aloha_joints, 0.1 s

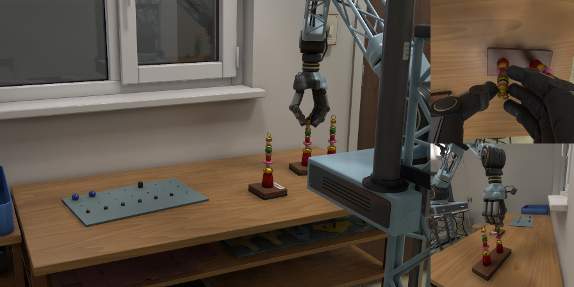R joints -7 40 -29 94 24 52 67, 758 -155 194, 1 1 -100, -14 -99 -1, 15, tips 0 -19 175, 30 15 176, 0 19 178, -30 14 176. Torso joints 485. Base. Camera -875 940 629, 88 -39 -26, -41 -91 0
[-0.126, 0.703, -0.502, 1.632, 0.414, 0.909, 1.177, 0.10, 0.000, -0.019, 0.175, 0.030, 0.015, 0.176, 0.000, 0.019, 0.178, -0.030, 0.014, 0.176, 0.485, 0.000, 0.000, 0.000]

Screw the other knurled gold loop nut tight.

[-0.190, 0.732, -0.602, 1.631, 0.494, 0.934, 1.537, 0.00, 0.000, -0.013, 0.172, 0.030, 0.015, 0.176, 0.000, 0.013, 0.177, -0.030, 0.014, 0.176, 0.485, 0.000, 0.000, 0.000]
